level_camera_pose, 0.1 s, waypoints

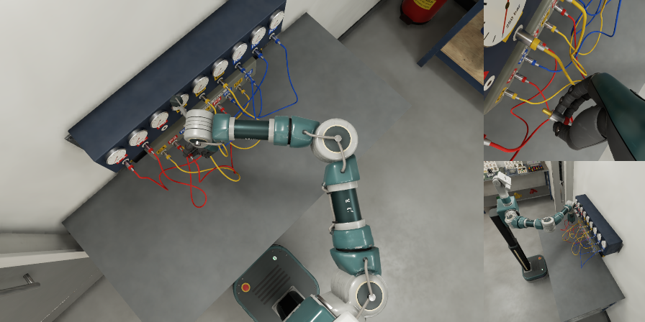R -162 991 255, -55 75 -37, 57 66 48, 10, tips 15 35 123, 23 60 125, 6 60 124, -10 43 56, -22 42 51. Base. Camera 1322, 0 97 22, 100 0 0
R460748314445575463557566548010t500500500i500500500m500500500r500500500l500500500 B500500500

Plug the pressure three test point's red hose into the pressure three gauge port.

R450748323445576464558565549000t503523490i499489495m500488494r501500500 B499500500
